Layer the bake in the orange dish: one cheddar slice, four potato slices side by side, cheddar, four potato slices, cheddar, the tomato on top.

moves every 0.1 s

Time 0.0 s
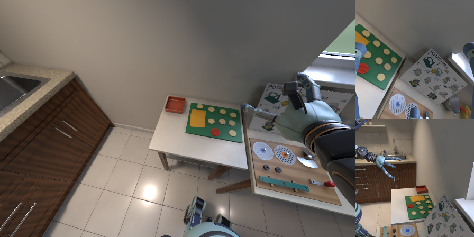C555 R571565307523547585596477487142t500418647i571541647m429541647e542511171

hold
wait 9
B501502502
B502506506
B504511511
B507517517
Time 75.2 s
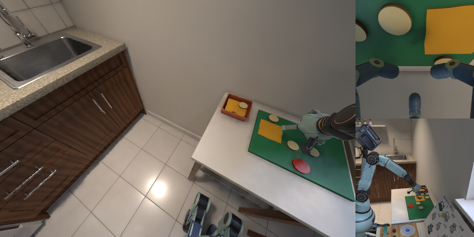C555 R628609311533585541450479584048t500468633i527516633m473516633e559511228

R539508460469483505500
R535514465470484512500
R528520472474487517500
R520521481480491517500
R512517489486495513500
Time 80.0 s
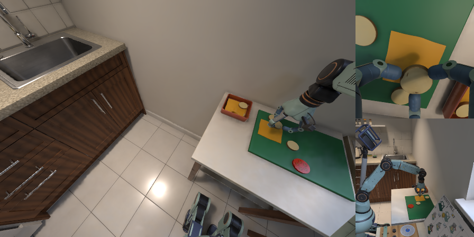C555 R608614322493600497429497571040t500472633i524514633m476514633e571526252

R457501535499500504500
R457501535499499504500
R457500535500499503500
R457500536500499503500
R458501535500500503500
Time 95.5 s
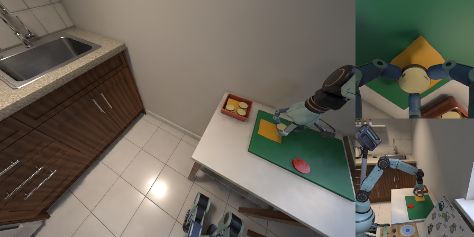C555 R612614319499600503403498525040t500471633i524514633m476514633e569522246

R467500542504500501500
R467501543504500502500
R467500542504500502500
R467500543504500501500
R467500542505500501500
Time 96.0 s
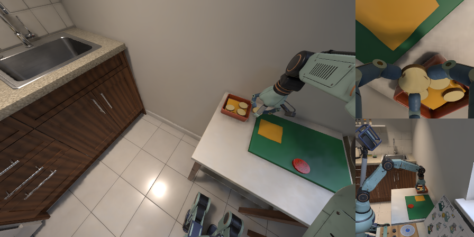C555 R594614342497600509403495524040t500471633i524514633m476514633e566528257

R467500542504500501500
R468500541504500501500
R470502540503500501500
R473505535503500501500
R482511524
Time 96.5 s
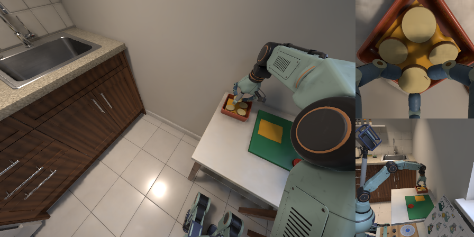C555 R578616363496599514403493524040t500471633i524514633m476514633e562539269

R490514513
R496514505
R499511501
R500507500
hold
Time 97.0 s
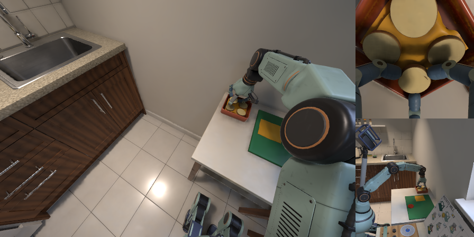C555 R576621365496599515403492524040t500471633i524514633m476514633e561542272

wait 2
Ri499500499m501500499
Rt500499499i501501499m499501499
Rt500497500i503502500m497502500
Rt500497500i503502500
Rm498501500
hold
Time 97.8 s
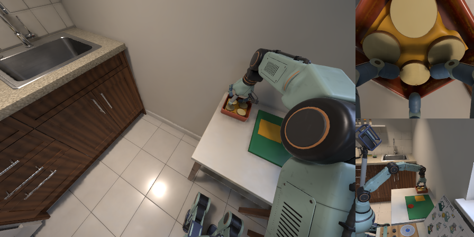C555 R576621365496599515403492524047t500468633i527516633m473516633e561542272

hold
R500499500
R500496500
R500491500
R501483498501500500500
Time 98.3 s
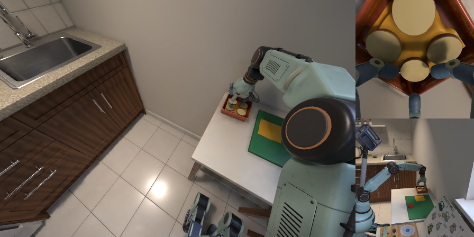C555 R576619365496599515403492524048t500468633i528516633m472516633e561542272

R503473494504500499500
R508472484508506498500
R516481471513516499500
R519491463517524500500
R518497464519527502500
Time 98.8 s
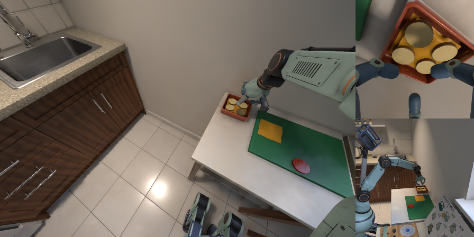C555 R582609355503594534410488542048t500468633i528516633m472516633e560524253

R515500468519528504500
R514501470519528506500
R513501473516527508500
R513501475512527510500
R513501476507527512500
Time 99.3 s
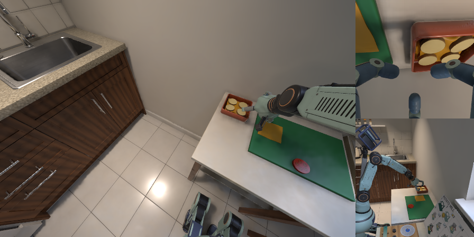C555 R591609338517580557449458575048t500468633i528516633m472516633e557512234

R513500476502526515500
R514500477496526517500
R514501478491527518500
R515503476487528518500
R516505475484529517500
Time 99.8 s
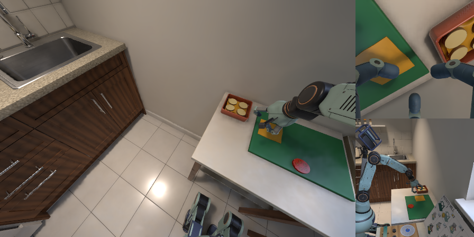C555 R598610324515592537507462592048t500468633i528516633m472516633e557511231

R517508474482529516500
R516512474483528514500
R514514477486523511500
R510512485490515506500
R505508492494508503500
